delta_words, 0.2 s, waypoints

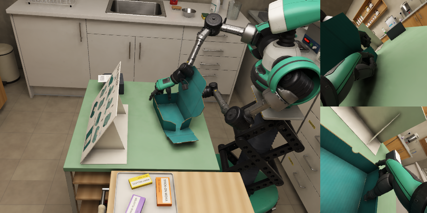R 74 833 1183, -9 98 15, -99 -7 -13, 64, tips 13 -8 124, 21 101 125, 4 41 63, -9 38 58, -21 37 55. L 182 890 1218, -59 78 -20, 74 62 25, 0, tips 33 -78 94, 29 -111 121, 6 -40 64, -10 -37 59, -22 -37 54. Base. Camera 1683, 5 60 80, 100 -9 0

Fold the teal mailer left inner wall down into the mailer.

R right 3 down 14 away 1 tipright 2 close 3t496503500i500500500m500502502r500500500l501499500 L left 1 down 1 near 2 tipaway 0t500500500i496499500m500501500r500500500l500500500 B500500500
